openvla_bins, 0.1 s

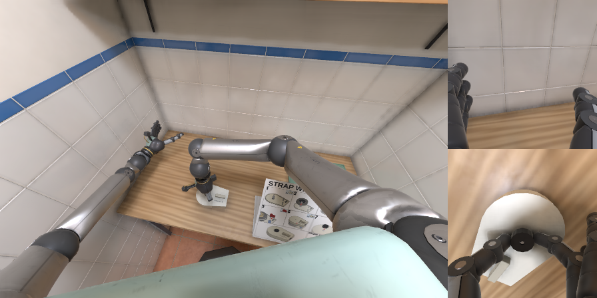R -84 218 742, 2 63 77, -43 -69 58, 26, tips 0 -23 145, 23 84 143, 0 21 146, -23 84 143. L -297 -101 807, 42 -72 55, 91 36 -22, 126, tips 0 76 145, 23 -74 147, 0 -74 147, -23 -74 147. Camera 765, 0 -63 -77

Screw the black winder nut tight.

128 127 127 127 110 106 50 128 128 128 128 128 128 128 129 128 128 128 128 128 128 128 128 128 128 255 128 128 128 128 128 128 128 128 128 128 128 128
